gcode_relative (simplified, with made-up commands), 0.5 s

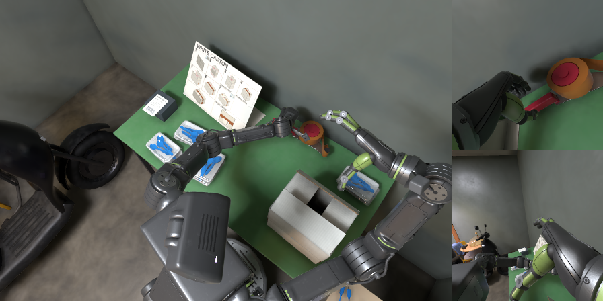R 396 -61 668, -61 57 -55, 40 82 41, 96, tips 15 -36 107, 21 130 107, 4 131 108, -13 131 104, -31 125 84. L 687 270 103, 14 20 -97, -92 -35 -20, 46, tips 15 -16 124, 21 -77 125, 4 -77 126, -13 -78 121, -27 -80 109. Base. Camera 50 -193 1311, 24 40 -89, 78 -62 -7

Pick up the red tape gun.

T1 G91 G1 X-5.0 Y-2.3 Z1.2 A0.0 B-0.2 C0.0 S96.0
T2 G91 G1 X-3.8 Y-1.6 Z2.7 A-0.1 B0.0 C0.0 S45.2
M100 (base) 10.7 3.8 -0.7
